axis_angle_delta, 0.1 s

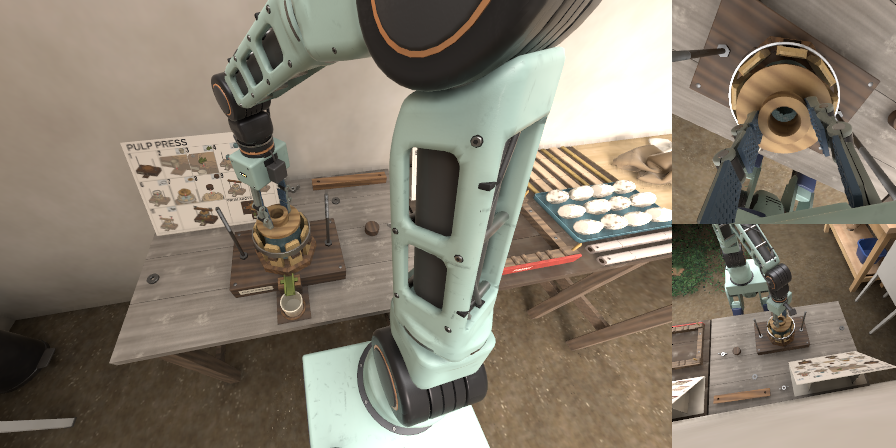R 412 190 222, 0 0 -100, 71 -71 0, 52. Base. Camera -5 121 668, 62 -12 -78, -19 -98 0

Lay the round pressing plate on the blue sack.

position: 0.1 0.0 -0.3; gripper: 4.2
base: 0.0 0.0 0.0
